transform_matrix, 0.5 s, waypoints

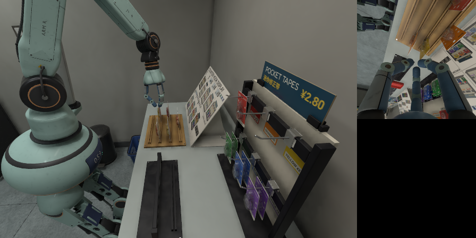R 339 136 185, 9 -22 -97, 100 0 9, 10, tips 0 -15 147, 10 6 146, -10 6 147. Base. Camera 400 -563 530, 3 85 -53, 100 -5 -2
matrix: 0.022 0.996 0.088 0.339 0.976 -0.002 -0.216 0.136 -0.215 0.091 -0.972 0.185; gripper: 0.010; thumb: 0.000 -0.015 0.147; index: 0.010 0.006 0.146; middle: -0.010 0.006 0.147
base: 0.000 0.000 0.000

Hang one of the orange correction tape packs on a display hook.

matrix: 0.024 0.996 0.085 0.327 0.977 -0.005 -0.215 0.151 -0.214 0.088 -0.973 0.142; gripper: 0.011; index: 0.011 0.007 0.147
